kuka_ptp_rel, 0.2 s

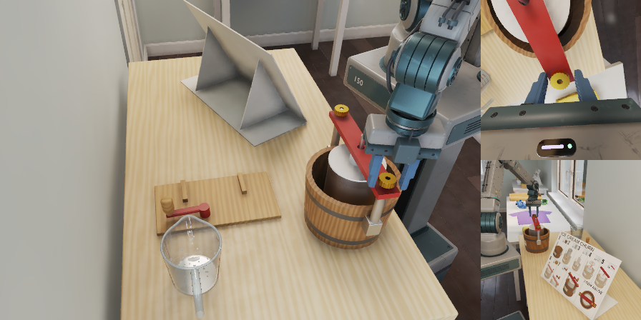R joints -59 33 -27 102 19 50 149, 457 317 225, 0 0 -100, -81 59 0, 42. Torso joints 596. Base. Camera 927 646 724, -36 -66 -66, -88 48 0

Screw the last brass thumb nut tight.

PTP_REL {A1 4.27, A2 -1.01, A3 5.77, A4 -0.07, A5 -4.21, A6 -0.61, A7 -20.68}
